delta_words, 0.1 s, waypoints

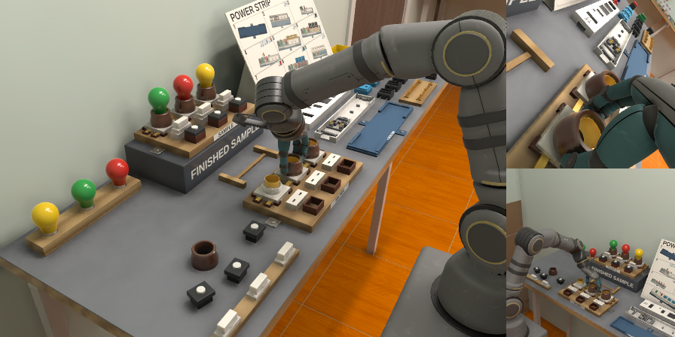R 80 531 838, -1 100 0, 54 1 84, 41, tips 13 12 104, 20 66 105, 5 66 105. Base. Camera 578, 0 54 84, 100 0 0

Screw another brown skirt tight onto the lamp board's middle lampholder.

R left 1 down 1 near 1 cw 12 close 15t503517497i499490499m500491498 B500500500
